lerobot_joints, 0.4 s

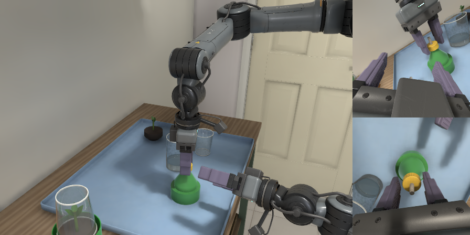R joints 85 19 -102 84 -76 -3 162, 503 -85 107, 0 0 -100, 11 99 0, 46. L joints -10 26 -44 115 17 -6 -29, 442 19 140, 86 -51 -6, -43 -64 -64, 94. Torso joints 515. Base. Camera 525 670 590, 1 -91 -41, -100 -2 2
{"right_j1.pos": 85.3, "right_j2.pos": 18.7, "right_j3.pos": -102.1, "right_j4.pos": 84.4, "right_j5.pos": -76.0, "right_j6.pos": -3.2, "right_j7.pos": 162.0, "right_grip.pos": 49, "left_j1.pos": -10.4, "left_j2.pos": 25.8, "left_j3.pos": -43.8, "left_j4.pos": 114.8, "left_j5.pos": 16.8, "left_j6.pos": -5.6, "left_j7.pos": -29.5, "left_grip.pos": 100, "t1.pos": 515.2, "forward.pos": 0.0, "left.pos": 0.0, "turn_left.pos": 0.0}

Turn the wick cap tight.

{"right_j1.pos": 92.9, "right_j2.pos": 16.6, "right_j3.pos": -113.8, "right_j4.pos": 86.9, "right_j5.pos": -67.2, "right_j6.pos": 3.9, "right_j7.pos": 114.9, "right_grip.pos": 49, "left_j1.pos": -10.7, "left_j2.pos": 25.4, "left_j3.pos": -43.3, "left_j4.pos": 114.6, "left_j5.pos": 16.3, "left_j6.pos": -5.3, "left_j7.pos": -29.7, "left_grip.pos": 100, "t1.pos": 516.3, "forward.pos": 0.0, "left.pos": 0.1, "turn_left.pos": 0.0}
